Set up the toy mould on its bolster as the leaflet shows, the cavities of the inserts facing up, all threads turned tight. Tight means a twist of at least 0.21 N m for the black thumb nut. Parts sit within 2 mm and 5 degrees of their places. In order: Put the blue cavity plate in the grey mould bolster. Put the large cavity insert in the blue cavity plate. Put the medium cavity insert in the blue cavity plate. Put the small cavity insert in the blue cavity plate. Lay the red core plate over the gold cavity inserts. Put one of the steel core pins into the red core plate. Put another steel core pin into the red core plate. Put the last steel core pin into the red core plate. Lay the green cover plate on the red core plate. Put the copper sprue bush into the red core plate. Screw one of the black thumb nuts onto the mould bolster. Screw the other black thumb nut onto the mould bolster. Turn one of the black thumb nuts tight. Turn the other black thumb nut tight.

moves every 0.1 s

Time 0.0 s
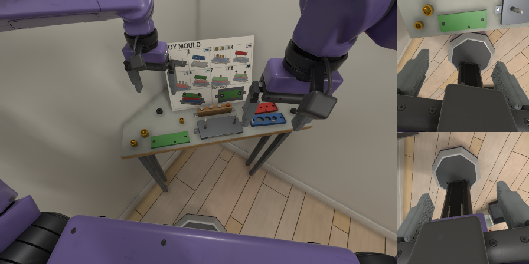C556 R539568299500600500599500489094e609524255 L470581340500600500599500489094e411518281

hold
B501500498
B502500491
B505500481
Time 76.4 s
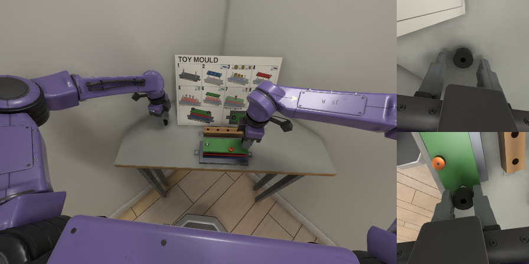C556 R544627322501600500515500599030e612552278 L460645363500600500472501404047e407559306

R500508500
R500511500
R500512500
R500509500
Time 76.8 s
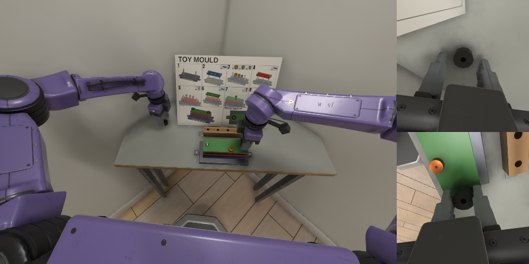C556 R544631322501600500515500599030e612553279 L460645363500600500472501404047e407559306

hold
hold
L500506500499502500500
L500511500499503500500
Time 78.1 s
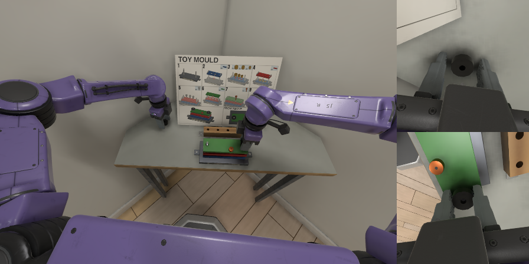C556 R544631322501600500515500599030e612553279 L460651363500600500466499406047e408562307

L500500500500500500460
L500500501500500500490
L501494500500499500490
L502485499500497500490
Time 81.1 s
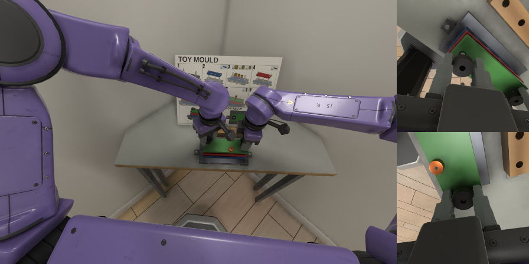C556 R544631322501600500515500599030e612553279 L509627324500600500589500546030e450521292

L501509501
L501511501
L501512501
L500510500
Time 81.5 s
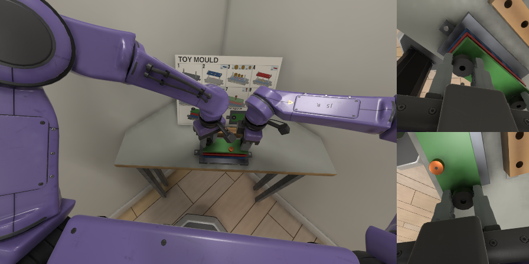C556 R544631322501600500515500599030e612553279 L509630324500600500589500546030e452522293

hold
hold
hold
R500502500500505500500 L500502501500524500500
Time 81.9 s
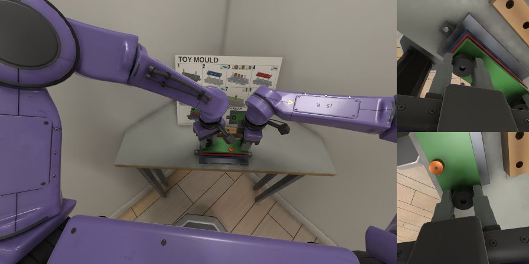C556 R544631322501600500515500599030e612553279 L509631324500600500589500546030e452522293

R500502500500509500500 L500502500500549500500e480515518
R499502500500513500500 L500502500500570500500
R499502500500515500500 L500502500500577500500
R500502500500515500500 L500502501500578500500e473528524
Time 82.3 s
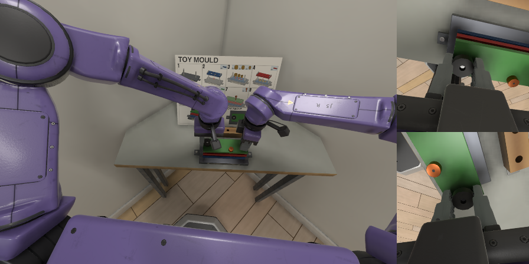C556 R544631322501600500526500597030e612554279 L509631324500600500599500487030e445527299

R500502500500515500500 L500502501500579500500
R500502500500515500500 L500502501500579500500e475532521
R500502500500515500500 L500502501500579500500
R499502500500515500500 L500502501500579500500e480533517
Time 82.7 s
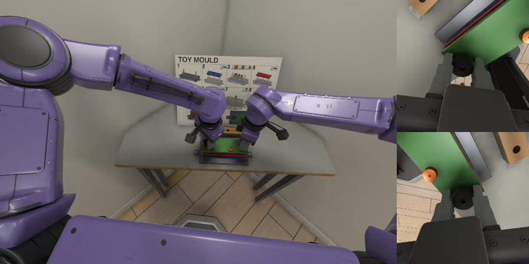C556 R544631322501600500542500591030e612554279 L509631324500600500553500415030e437536305

R499502500500515500500 L500502501500579500500
R499502500500515500500 L500502501500580500500e484533514
R499502500500515500500 L500502501500580500500
R499502500500515500500 L500502501500579500500e487533511
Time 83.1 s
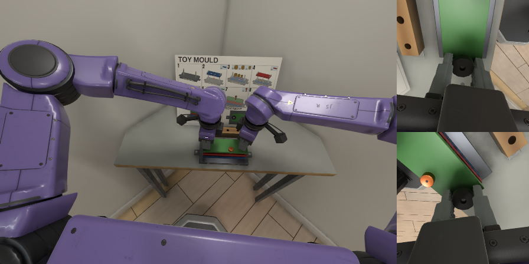C556 R544631322501600500556500583030e612555279 L509631324500600500468500405030e432546310

R499502500500515500500 L500502501500579500500
R499502500500515500500e501507501 L500502501500579500500e490531508
R499502500500515500500e503518502 L500502501500579500500
R498502500500515500500e508541502 L500502501500579500500
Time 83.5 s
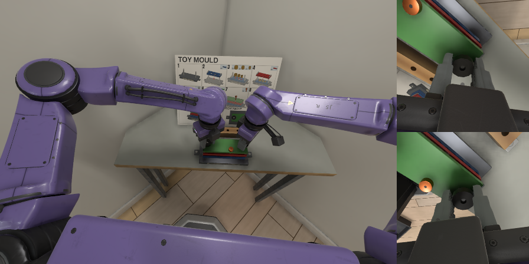C556 R544631322501600499569500572030e613556279 L509631324500600500407500464030e428555312

R499502500500515500500e510559501 L500502501500579500500
R499502500500515500500e507565500 L500501501500580500500e497519503
R499502500500515500500e502559499 L500501501500576500500e497528503
R499502500500511501500 L500501501500555500500
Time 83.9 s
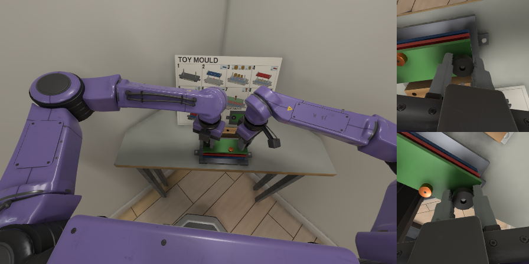C556 R544631322501600499580499561030e615574279 L509631324500600500412500548030e427563314

R499502500500507501500 L500501501500531500500
hold
hold
hold
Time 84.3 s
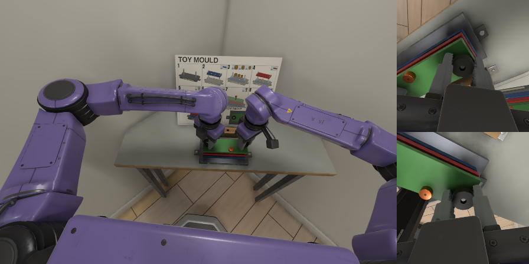C556 R544631322501600499583499556030e615579279 L509631324500600500428500570030e426567314

hold
R499501500500500501512 L500501501500500500512
R499501500500496501500 L500500501500497500500
R499500500500475501500 L500500500500479500500
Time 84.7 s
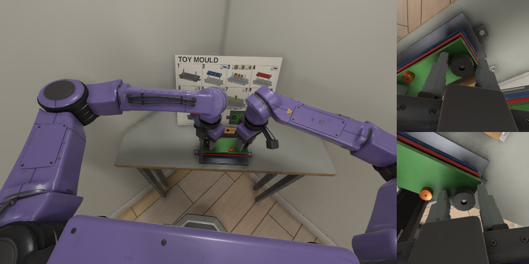C556 R544631322500600499582500557042e615579279 L509631324500600500427500569042e426567314

R500499499500451500500 L500499499500459500500e502486499
R500499499500431500500e500487501 L500499499501443500500
R500499500500423500500 L500500500500436500500
R500500500500421500500 L500500500500434500500
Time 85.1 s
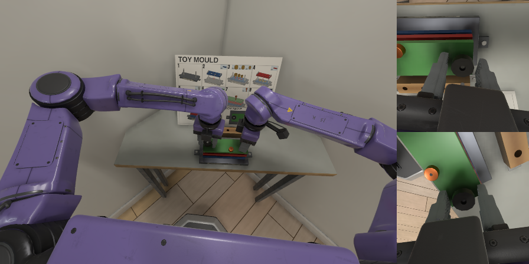C556 R544631322501600500523500597042e615575279 L509631324500600500401500515042e427562313

R500500500500420500500 L500500500500433500500e505476496
R500500500500420500500 L500499500500433500500
R500499500500420500500 L499499500500434500500e506478495
R500499500499420500500 L499499500500434500500
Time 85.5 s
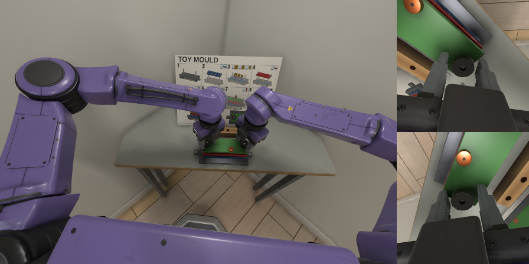C556 R544631322501600500439500579042e615570279 L509631324500600500417500444042e429554312

R500499500499420500500 L500500500500434500500e508477494
R500500500500420500500e499491500 L500500500500433500500
R500500500500420501500 L500500500500433500500
R500500500500420501500 L500500500500433500500e512476491
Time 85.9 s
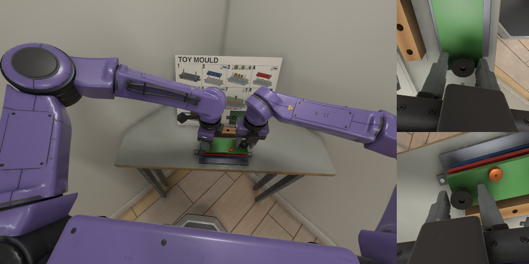C556 R544631322500600500400500501042e615567279 L509632324500600500478500403042e432546310

R500500500500424501500 L500500500500437500500
R500500500500445500500 L500500500500455500500
R500500500500469500460 L500499500500475500460
R500500500500489500460 L500499500500491500460
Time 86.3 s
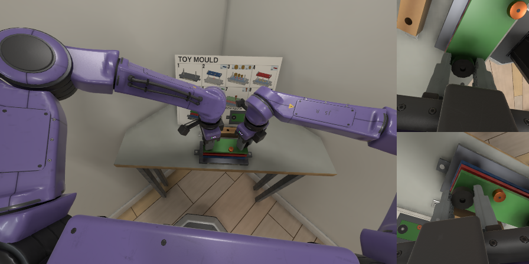C556 R544631322500600500416500445031e615564279 L509631324500600500526500403031e435540307

R500500500500497500468 L500500500500498500465
hold
R499500500500504500500 L499500501500503500500
R499500500500525500500 L500500500500521500500e494510505
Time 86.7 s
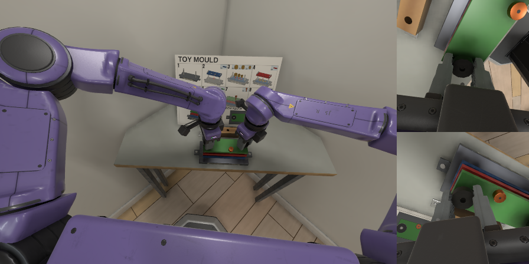C556 R544631322500600500416500446031e615564279 L509631324500600500526500403030e435539307

R499500500500550500500 L499500500500541500500
R499500500500569500500 L499500501500558500500e487524510
R499500500500578500500 L499500501500564500500
R499500499500580500500 L500500501500566500500e489527509
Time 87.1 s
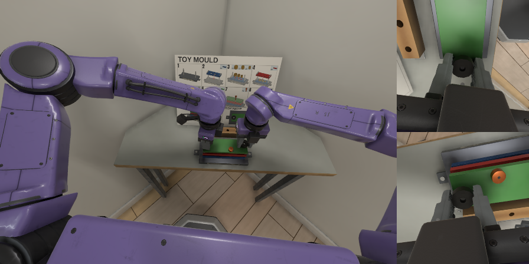C556 R544631322500600500401500515031e615566279 L509631324500600500466500406030e432545309

R499500499500581500500 L500500501500566500500
R498500499500581500500 L500500501500567500500e491525507
R498500499500581500500 L500500501500567500500e491524506
R498500500500581499500 L500500501500567500500
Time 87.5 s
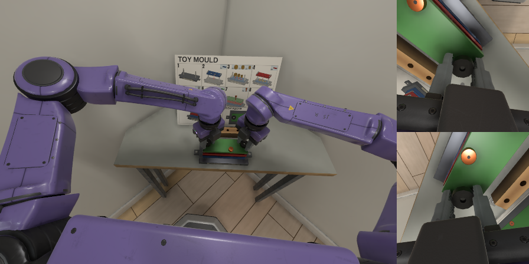C556 R544631322500600500450500587031e615570279 L509631324500600500411500455030e429553312

R498500500500581499500e499517501 L500500501500566500500e494525505
R497500500500581499500 L500500501500566500500
R497500500500581500500 L500500501500566500500e495526504
R497500500501580500500 L500500501500567500500
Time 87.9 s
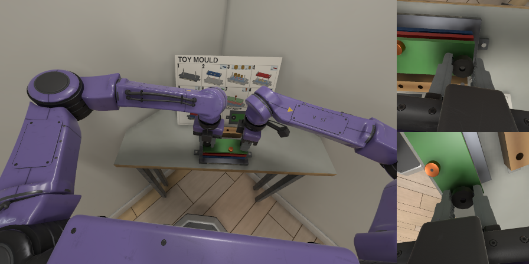C556 R544631322501600499537500593031e615575279 L509632324500600500404500527030e427561313

R497500501501576500500 L500500501500564500500
R497500501501556500500 L500500501500546500500e497515501
L500500501500526500500
hold
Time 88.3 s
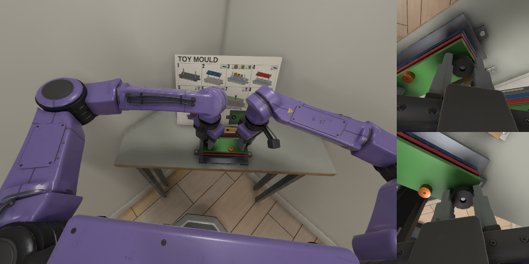C556 R544631322500600499582500557031e615579279 L509631324500600500428500569030e426566314

hold
hold
hold
R498500501500500500512 L500500501500499499512
hold
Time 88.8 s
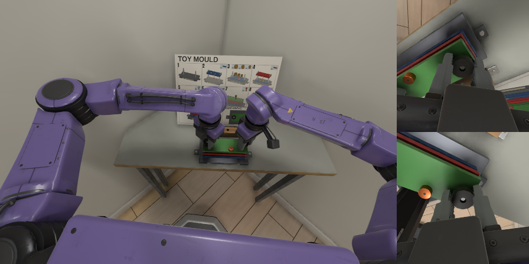C556 R544631322500600499583500556042e615579279 L509631324500600500429500570035e426567314

hold
hold
R500499500501487500500 L501499499500489501500
R500499500501463500500 L500499499500469501500e503491500
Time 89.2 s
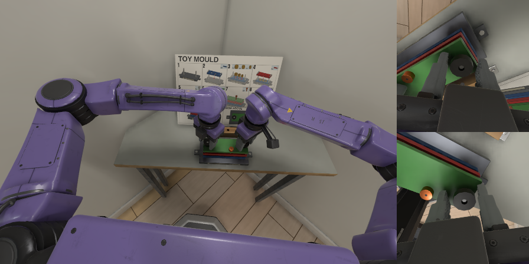C556 R544631322500600499582500558043e615579279 L509631324501600500427501569042e426566314

R500500500500440500500 L500499500500450500500
R500500500500426500500 L500500500500438500500
R500500500499422500500 L500501500500435500500e504477497
R500499500500420500500 L500500500500434500500
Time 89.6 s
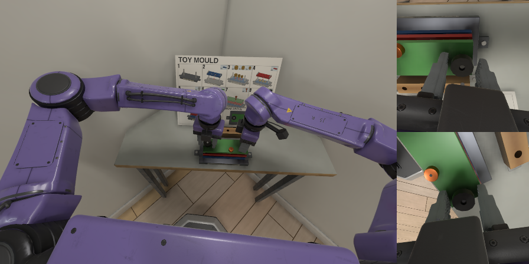C556 R544632322501600499523500597043e615575279 L509632324500600500401500515042e427561313

R501499500500420500500 L500499500500433500500e505478496
R500500500500420500500 L500499500500433500500
R500500500500420501500e500489499 L500499500500433500500e507478495
R500500500500420501500 L500500500500434500500
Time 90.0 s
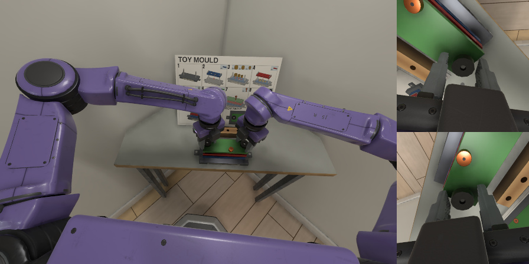C556 R544632322501600500438500579043e615570279 L509632324500600500417500444042e429553312

R500500500500420500500 L500500500500434500500e509476493
R500499500500420500500 L500500500500434500500
R499499500500420500500 L500499499500433500500e511476492
R499499500499420500500 L500499499499433500500
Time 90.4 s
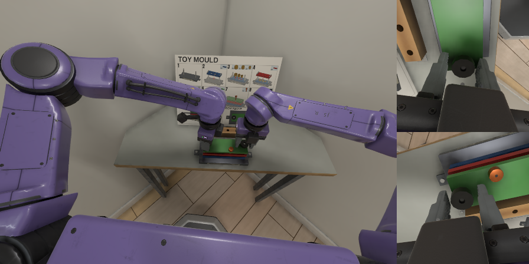C556 R544631322500600500400500501043e615566279 L509631324500600500477501403042e432545309

R500500500500434500500 L499499500499444500500
R500500500500457500500 L500500500500465500500
R500500500500480500460 L500500500500484500460
R500500500500494500460 L500500500500496500460
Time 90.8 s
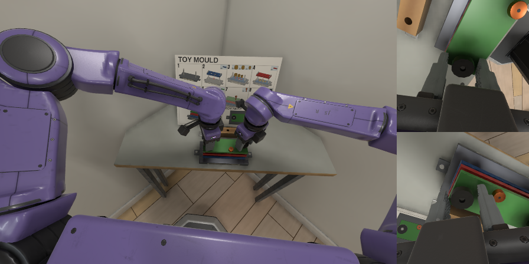C556 R544631322500600500417500445035e614563279 L509631324500600500526500404041e435540307

R500500500500499500465 L499500500500499500460
hold
R499500499500514500500 L499500500500511500500e496507503
R499500499500538500500e503509499 L499500500500531500500
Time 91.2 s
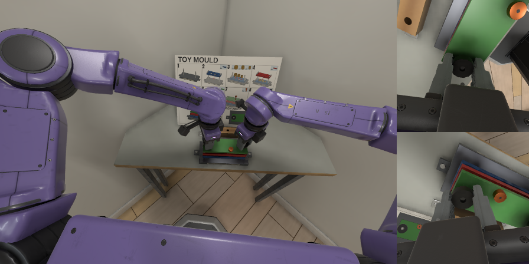C556 R544631322500600501414501449031e614563279 L509631324500600500522500403030e435540307

R499500499500561500500 L499500500500551500500
R499500499500575500500 L499500501500562500500e488525510
R499500499500579500500 L499500501500566500500
R499500499500581500500 L499500501500566500500e491527509
